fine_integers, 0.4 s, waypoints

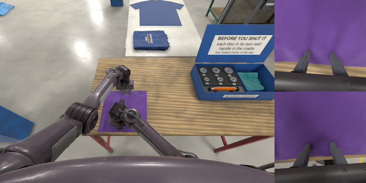R 369 88 17, 0 0 -100, 0 -100 0, 46. L 605 78 15, 0 0 -100, 0 100 0, 46. Base. Head 0 56. Camera 127 1 748, 55 0 -83, 0 -100 0
36863,8816,1657,31415,33,54,4572,60464,7823,1517,-4,-31391,26,4575,0,0,0,-10,9788

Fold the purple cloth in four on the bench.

36827,8747,1010,31425,15,66,4572,60418,7825,1000,-12,-31407,34,4575,-14,-2,2,-6,9787
